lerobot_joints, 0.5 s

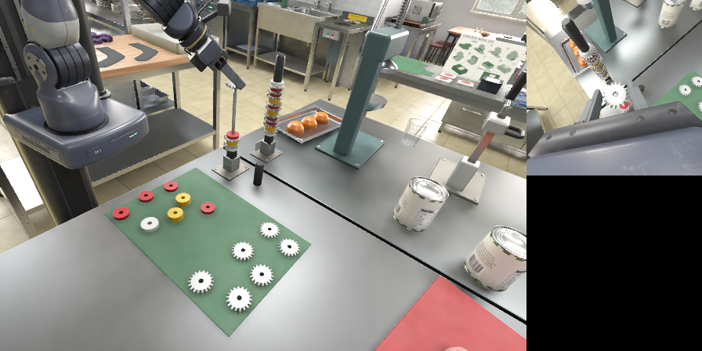R joints -6 12 104 51 41 101, 494 161 271, 44 56 -70, 79 -61 1, 47. Torso joints 495. Base. Camera 859 -420 512, -32 73 -61, 87 48 11
{"j1.pos": -6.1, "j2.pos": 12.3, "j3.pos": 103.7, "j4.pos": 50.8, "j5.pos": 41.0, "j6.pos": 100.8, "grip.pos": 43, "t1.pos": 494.7, "forward.pos": 0.0, "left.pos": 0.0, "turn_left.pos": 0.0}

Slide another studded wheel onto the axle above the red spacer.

{"j1.pos": -5.7, "j2.pos": 17.6, "j3.pos": 107.2, "j4.pos": 59.8, "j5.pos": 37.1, "j6.pos": 88.1, "grip.pos": 39, "t1.pos": 494.6, "forward.pos": -0.1, "left.pos": 0.0, "turn_left.pos": 0.0}
